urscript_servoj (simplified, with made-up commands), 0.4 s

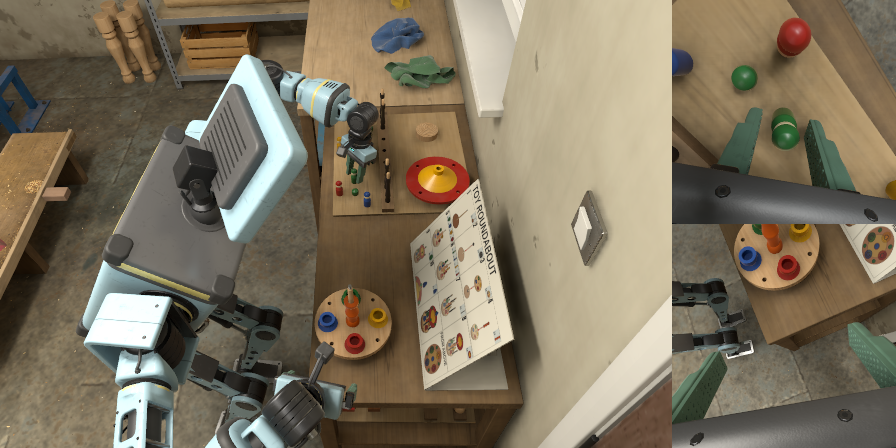R joints 126 77 -67 118 125 -87 -36, 412 -280 256, 4 54 -84, 100 -9 -1, 110. L joints 120 89 -95 113 97 -87 -112, 377 464 40, -13 -13 -98, -72 70 0, 40. Torso joints 316. Base. Camera 550 -625 1190, -14 61 -78, 99 14 -6
right: servoj([2.1991, 1.3353, -1.1639, 2.0645, 2.1763, -1.5129, -0.6339])
right: rq_move(0)
left: servoj([2.0896, 1.5597, -1.6498, 1.9641, 1.6886, -1.5148, -1.9506])
left: rq_move(163)
set_torso([0.316])
set_base([0.000, 0.000, 0.0000])

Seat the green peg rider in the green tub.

left: servoj([2.0863, 1.5596, -1.6510, 1.9642, 1.6863, -1.5101, -1.9509])
left: rq_move(255)
